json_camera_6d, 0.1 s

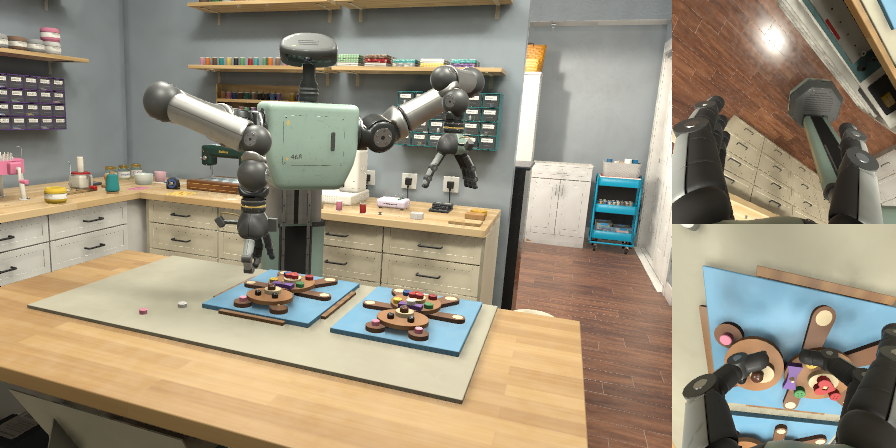R -200 113 1371, -3 98 20, 11 -19 98, 30, tips 0 -25 129, 23 102 129, 0 23 130, -23 103 129. L 334 -122 1671, -4 98 20, -95 2 -31, 126, tips 0 76 145, 23 -74 147, 0 -74 147, -23 -74 147. Base. Camera 1324, 4 -98 -19
{"right": {"position": [-0.200, 0.113, 1.371], "rotation": [-0.994, -0.052, 0.101, 0.109, -0.193, 0.975], "gripper": 0.030, "thumb": [0.000, -0.025, 0.129], "index": [0.023, 0.102, 0.129], "middle": [0.000, 0.023, 0.130], "ring": [-0.023, 0.103, 0.129]}, "left": {"position": [0.334, -0.122, 1.671], "rotation": [0.312, 0.198, -0.929, -0.949, 0.023, -0.314], "gripper": 0.126, "thumb": [0.000, 0.076, 0.145], "index": [0.023, -0.074, 0.147], "middle": [0.000, -0.074, 0.147], "ring": [-0.023, -0.074, 0.147]}, "base": [0.000, 0.000, 0.000]}

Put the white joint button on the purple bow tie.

{"right": {"position": [-0.253, 0.117, 1.344], "rotation": [-0.996, -0.048, 0.076, 0.083, -0.187, 0.979], "gripper": 0.030, "thumb": [0.000, -0.025, 0.129], "index": [0.023, 0.102, 0.129], "middle": [0.000, 0.022, 0.130], "ring": [-0.023, 0.103, 0.129]}, "left": {"position": [0.334, -0.122, 1.671], "rotation": [0.312, 0.198, -0.929, -0.949, 0.023, -0.314], "gripper": 0.126, "thumb": [0.000, 0.076, 0.145], "index": [0.023, -0.074, 0.147], "middle": [0.000, -0.074, 0.147], "ring": [-0.023, -0.074, 0.147]}, "base": [0.000, 0.000, 0.000]}
